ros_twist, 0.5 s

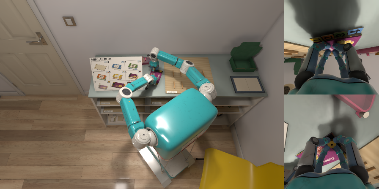R 591 -252 25, 0 -1 -100, -71 -70 1, 15, tips 0 -14 122, 14 0 122, 0 14 122, -14 0 122. L 488 -182 29, 24 -59 -77, 51 76 -41, 12, tips 0 13 123, 13 0 123, 0 -13 123, -12 0 123. Base. Camera -200 444 1327, 42 -29 -86, -59 -81 -1

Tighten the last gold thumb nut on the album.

right_twist: {linear: {x: 0.000, y: -0.002, z: 0.003}, angular: {x: 0.01, y: 0.02, z: 0.44}}
right_gripper: {position: 0.034}
right_thumb: {thumb_x: 0.000, thumb_y: -0.035, thumb_z: 0.005}
right_index: {index_x: 0.040, index_y: 0.000, index_z: 0.008}
right_middle: {middle_x: 0.000, middle_y: 0.044, middle_z: 0.006}
right_ring: {ring_x: -0.039, ring_y: 0.000, ring_z: 0.007}
left_twist: {linear: {x: 0.000, y: 0.000, z: 0.000}, angular: {x: 0.00, y: 0.00, z: 0.00}}
left_gripper: {position: 0.014}
left_thumb: {thumb_x: 0.000, thumb_y: -0.002, thumb_z: 0.001}
left_index: {index_x: 0.000, index_y: 0.000, index_z: 0.000}
left_middle: {middle_x: 0.000, middle_y: 0.000, middle_z: 0.000}
left_ring: {ring_x: 0.000, ring_y: 0.000, ring_z: 0.000}
cmd_vel: {linear: {x: 0.000, y: 0.000}, angular: {z: 0.000}}
